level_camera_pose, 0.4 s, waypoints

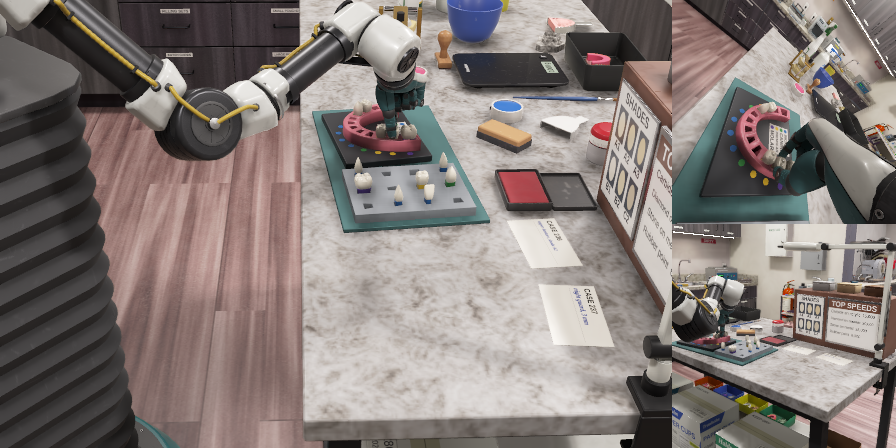R 103 645 1310, 8 100 6, 16 -7 98, 4, tips 15 34 124, 16 61 125, 6 45 63, -11 43 56, -22 42 51. Base. Camera 706, 1 54 84, 100 -1 0
R526661577508600506516493598004t500500500i500500500m500500500r500500500l500500500 B500500500

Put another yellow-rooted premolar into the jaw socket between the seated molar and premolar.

R526660578507600506515493599018t500489500i499509500m500500504r500499503l500499502
